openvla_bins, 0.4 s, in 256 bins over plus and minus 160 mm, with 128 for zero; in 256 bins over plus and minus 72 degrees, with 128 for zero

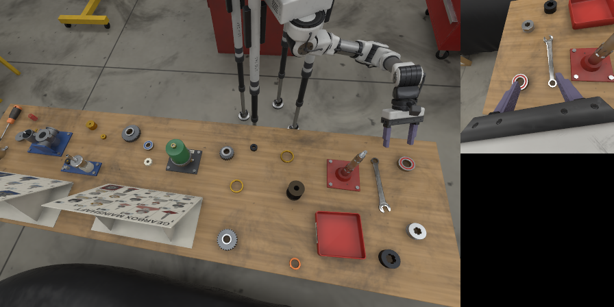R 594 -39 829, 13 92 36, -99 11 6, 72. Base. Camera 1715, -10 -42 -90

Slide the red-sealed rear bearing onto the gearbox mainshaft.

172 152 136 121 125 119 167 128 128 128
